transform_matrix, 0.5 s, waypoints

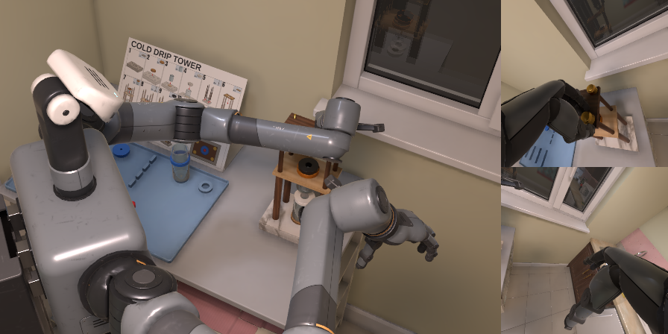R 541 -223 1338, 0 0 -100, 100 0 0, 96, tips 17 -13 122, 29 106 123, 6 107 125, -18 107 121. L 677 208 1162, 0 1 -100, -33 -94 -1, 28, tips 17 -25 124, 26 -69 124, 6 -69 124, -13 -40 66. Base. Camera -14 -780 2315, 30 62 -72, 91 -40 3
right matrix: 0.001 1.000 0.000 0.541 1.000 -0.001 0.000 -0.223 0.000 0.000 -1.000 1.338; gripper: 0.096; thumb: 0.017 -0.013 0.122; index: 0.029 0.106 0.123; middle: 0.006 0.107 0.125; ring: -0.018 0.107 0.121
left matrix: 0.942 -0.334 0.003 0.677 -0.334 -0.942 0.008 0.208 0.000 -0.008 -1.000 1.162; gripper: 0.028; thumb: 0.017 -0.025 0.124; index: 0.026 -0.069 0.124; middle: 0.006 -0.069 0.124; ring: -0.013 -0.040 0.066
base: 0.000 0.000 0.000

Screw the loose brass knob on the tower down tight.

right matrix: 0.001 1.000 -0.001 0.542 1.000 -0.001 0.001 -0.224 0.001 -0.001 -1.000 1.337
left matrix: 0.931 -0.364 0.001 0.678 -0.364 -0.931 -0.007 0.207 0.004 0.006 -1.000 1.161; gripper: 0.015; thumb: 0.017 -0.032 0.124; index: 0.025 -0.063 0.124; middle: 0.006 -0.061 0.124; ring: -0.013 -0.040 0.067
